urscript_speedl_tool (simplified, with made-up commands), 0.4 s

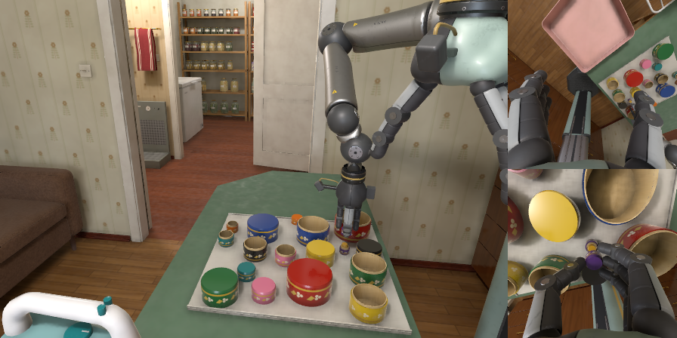R 257 473 790, 2 100 5, 29 -6 96, 23, tips 0 -18 144, 23 17 146, 0 22 147, -23 17 146. L 207 123 345, 0 100 0, -63 0 78, 126, tips 0 76 145, 23 -74 147, 0 -74 147, -23 -74 147. Base. Camera 564, 0 36 93, 100 0 0

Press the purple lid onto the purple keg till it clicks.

right: speedl(in_tool([0.000, -0.002, 0.041, -0.01, 0.00, 0.00]), a=5)
right: rq_move(237)
right: set_thumb([0.000, 0.000, 0.000])
right: set_index([0.000, 0.000, 0.000])
right: set_middle([0.000, 0.000, 0.000])
right: set_ring([0.000, 0.000, 0.000])
left: speedl(in_tool([0.001, 0.000, 0.001, 0.00, 0.00, 0.00]), a=5)
left: rq_move(0)
left: set_thumb([0.000, 0.000, 0.000])
left: set_index([0.000, 0.000, 0.000])
left: set_middle([0.000, 0.000, 0.000])
left: set_ring([0.000, 0.000, 0.000])
set_base([0.000, 0.000, 0.000])
